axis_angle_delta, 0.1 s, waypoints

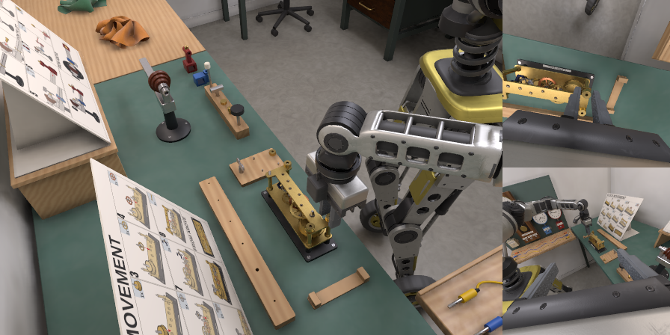R 411 -125 1195, -6 93 -35, 100 7 1, 110. L 383 396 945, 0 0 -100, -39 92 0, 21. Base. Camera 505 816 1536, 2 -68 -73, -100 4 -6

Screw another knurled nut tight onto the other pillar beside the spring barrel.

right position: 0.0 0.0 0.0
left position: -0.1 0.0 0.0; rotation: 0.00 0.00 1.00 37.1
base: 0.1 0.0 0.0
